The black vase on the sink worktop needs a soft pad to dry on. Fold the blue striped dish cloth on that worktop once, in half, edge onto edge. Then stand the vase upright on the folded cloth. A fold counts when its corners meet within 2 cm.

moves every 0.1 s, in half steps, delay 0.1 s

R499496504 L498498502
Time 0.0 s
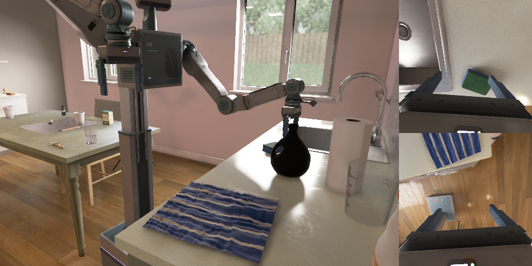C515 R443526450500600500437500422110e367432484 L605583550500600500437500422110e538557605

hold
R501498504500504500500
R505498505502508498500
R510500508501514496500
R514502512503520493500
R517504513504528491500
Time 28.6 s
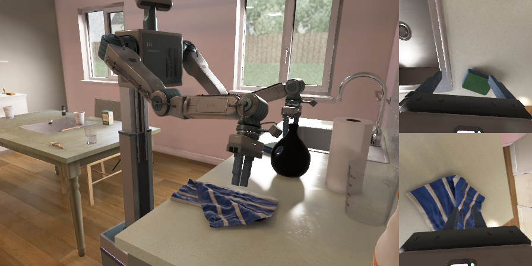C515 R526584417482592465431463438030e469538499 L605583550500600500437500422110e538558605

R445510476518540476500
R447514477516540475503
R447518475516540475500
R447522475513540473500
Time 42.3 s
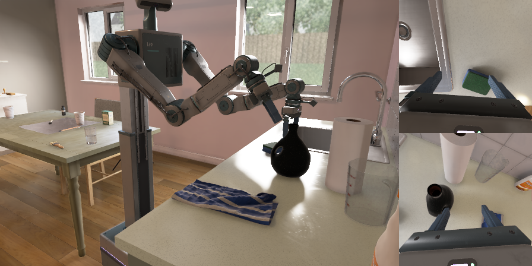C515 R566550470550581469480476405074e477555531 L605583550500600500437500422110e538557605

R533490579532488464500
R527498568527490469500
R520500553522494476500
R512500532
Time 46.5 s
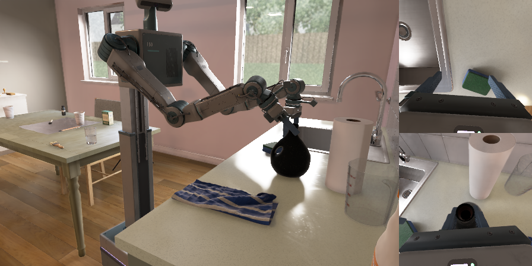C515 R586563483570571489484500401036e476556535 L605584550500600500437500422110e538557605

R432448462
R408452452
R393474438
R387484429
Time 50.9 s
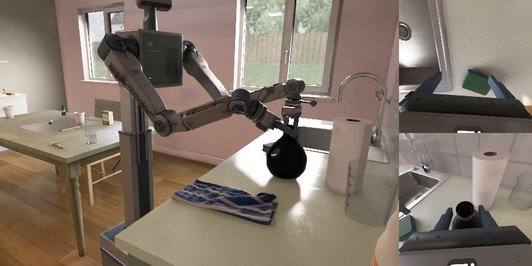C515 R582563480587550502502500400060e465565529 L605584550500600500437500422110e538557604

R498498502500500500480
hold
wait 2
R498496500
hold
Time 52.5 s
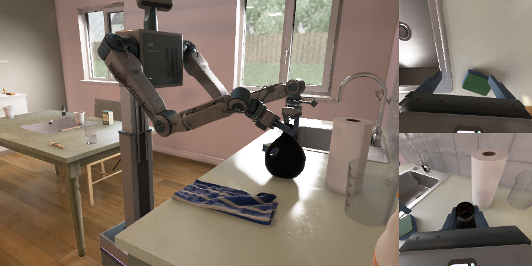C515 R580561478586551502502501400035e464565528 L606584550500600500437500422110e538558605

R400460445
R391470437
R388480433
R386486433498500498500
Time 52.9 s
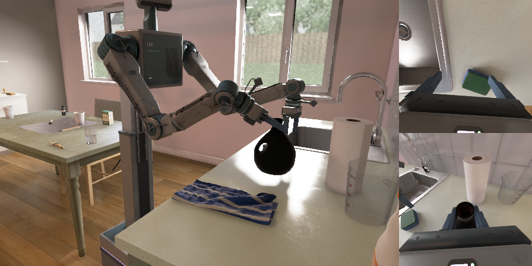C515 R567555470586550502502501400035e456568520 L605584550500600500437500422110e538558605

R386488433
R386490435
R386492435
R386492435
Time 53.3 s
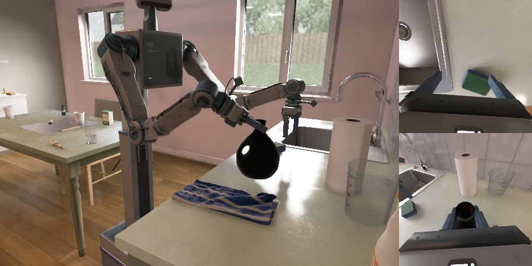C515 R550554459586550502502501400035e441571510 L605584550500600500437500422110e538558605

R386494435
R389496437
R393498438
R398500443
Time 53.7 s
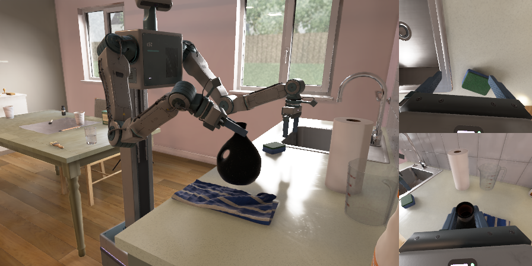C515 R532555449587550502502501400035e424570499 L605584550500600500437500422110e538557605

R409508450
R423516459
R446524471
R465526484
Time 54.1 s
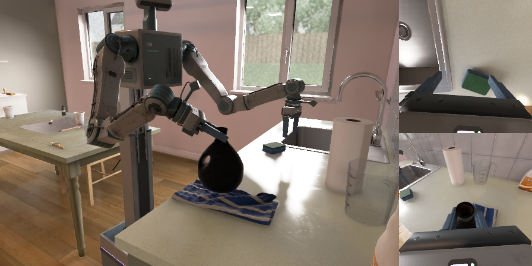C515 R518557440587550502502500400035e408567493 L605583550500600500437500422110e538557605

R480524493
R490518500
R494508503
R497502505
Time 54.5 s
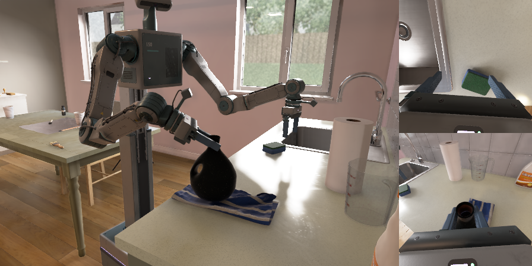C515 R513562437587550502502500400035e403567493 L605584550500600500437500422110e538557605

hold
hold
hold
R499496504
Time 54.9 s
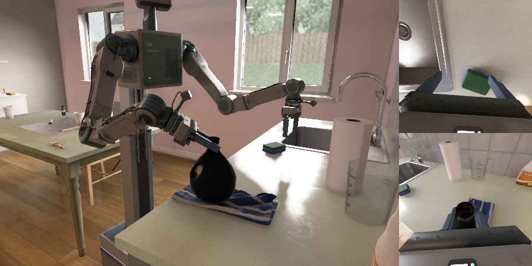C515 R513563437587550501502500400035e402567493 L605583550500600500437500422110e538557605

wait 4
R501500506500500500510
R501500506500500500505
hold
hold
R500498502500500500519
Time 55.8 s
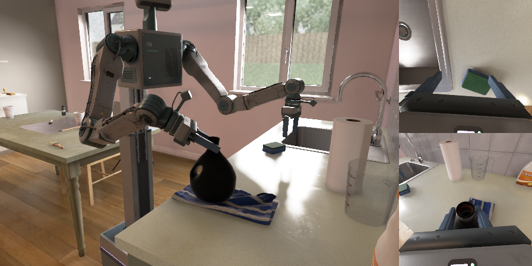C515 R513563437587550501502500400045e402568493 L605583550500600500437500422110e538557604

R500496502
hold
hold
hold
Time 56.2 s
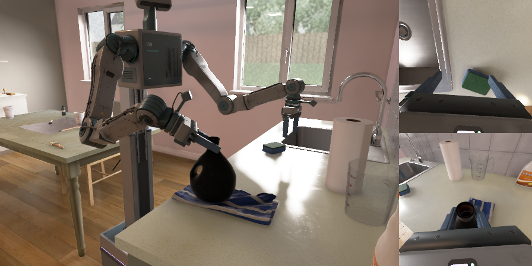C515 R514563437587550501502500400047e403568493 L605583550500600500437500422110e538557604

R499496504
R492490503500500500506
R480478504
R462460503
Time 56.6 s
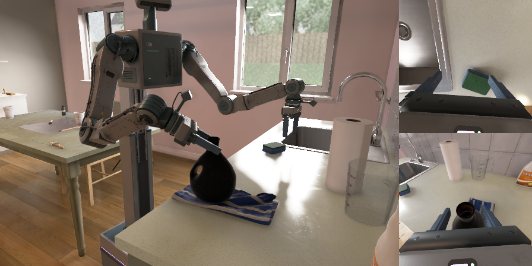C515 R513563437587550501502500400070e402568493 L605583550500600500437500422110e538557604

R443442502
R431430500500500500504
R425424502
R431430502
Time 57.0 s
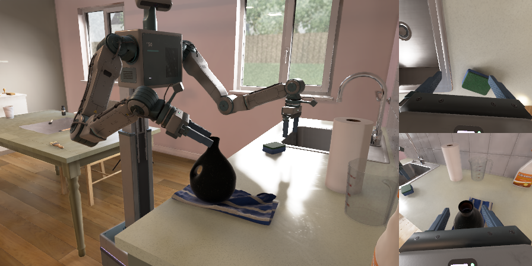C515 R506556437587550501502500400074e394564489 L605583550500600500437500422110e538557604

R445444502
R464460503
R480478504
hold
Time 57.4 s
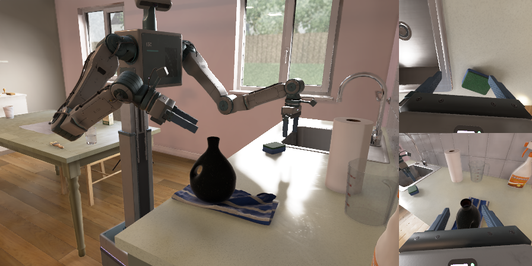C515 R497546437587550501502500400074e383557485 L605583550500600500437500422110e538557604

hold
hold
hold
hold
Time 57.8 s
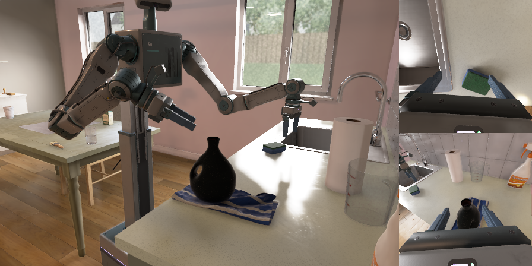C515 R496546437587550502502500400074e381556484 L605583550500600500437500422110e538557604

hold
R499496504
hold
hold
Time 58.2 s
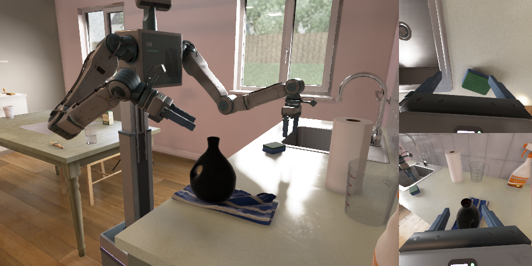C515 R496546437587550502502500400074e381556484 L605583550500600500437500422110e538557604

hold
hold
hold
hold
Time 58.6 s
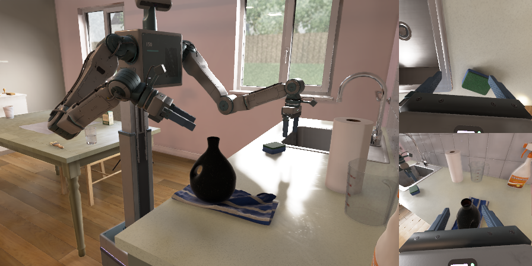C515 R496546437587550502502500400074e381556484 L605583550500600500437500422110e538557604

done
